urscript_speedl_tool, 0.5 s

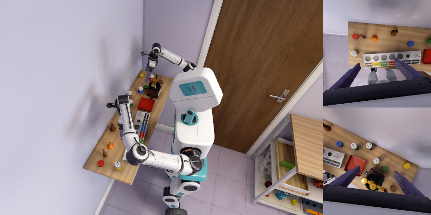R -20 1135 1308, -23 97 -3, -2 3 100, 128. L -128 1099 754, 0 100 0, 7 0 100, 128. Base. Camera 1335, 7 76 65, 100 -9 0

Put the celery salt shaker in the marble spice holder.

speedl(in_tool([0.037, 0.005, -0.010, -0.13, 0.00, 0.44]), a=5) # right
rq_move(0) # right
speedl(in_tool([0.000, 0.000, 0.000, 0.00, 0.00, 0.00]), a=5) # left
rq_move(0) # left
set_base([0.000, 0.000, 0.000])
